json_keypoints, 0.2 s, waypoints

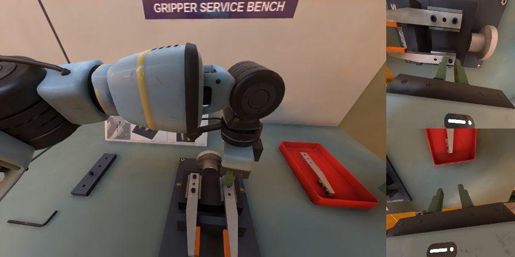R 355 -358 154, -1 -1 -100, 1 -100 1, 36. L 424 -83 93, 0 0 -100, 97 -22 1, 18. Base. Head 0 35. Camera 226 0 369, 82 0 -57, 0 -100 0
{"right": {"points": [355.6, -356.8, 274.1, 354.6, -329.8, 153.8, 354.9, -385.9, 154.3]}, "left": {"points": [423.6, -82.1, 213.1, 442.5, -86.9, 93.3, 405.8, -78.4, 93.0]}, "base": [0.0, 0.0, 0.000], "head": [0.002, 0.612]}

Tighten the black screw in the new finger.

{"right": {"points": [355.7, -356.7, 274.0, 354.7, -329.7, 153.7, 355.0, -385.7, 154.2]}, "left": {"points": [423.8, -81.9, 213.0, 442.1, -88.6, 93.1, 406.3, -76.6, 92.9]}, "base": [0.0, 0.2, 0.000]}
